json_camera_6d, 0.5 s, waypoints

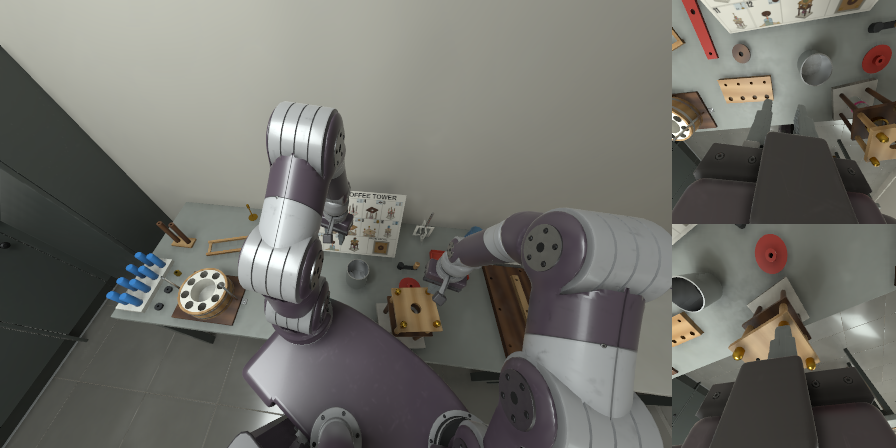R 290 193 695, 0 58 81, 93 30 -21, 0. L -1 45 757, 0 58 82, 91 34 -24, 33. Base. Head 39 54. Camera 960, 0 -58 -81
{"right": {"position": [0.290, 0.193, 0.695], "rotation": [0.367, -0.758, 0.539, 0.930, 0.298, -0.213], "gripper": 0.000}, "left": {"position": [-0.001, 0.045, 0.757], "rotation": [0.411, -0.746, 0.524, 0.912, 0.335, -0.238], "gripper": 0.033}, "base": [0.000, 0.000, 0.000], "head": [0.676, 0.951]}

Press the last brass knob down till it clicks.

{"right": {"position": [0.290, 0.204, 0.709], "rotation": [0.367, -0.755, 0.543, 0.930, 0.301, -0.209], "gripper": 0.000}, "left": {"position": [-0.002, 0.045, 0.757], "rotation": [0.411, -0.745, 0.525, 0.912, 0.336, -0.237], "gripper": 0.033}, "base": [0.000, 0.000, -0.001], "head": [0.674, 0.952]}
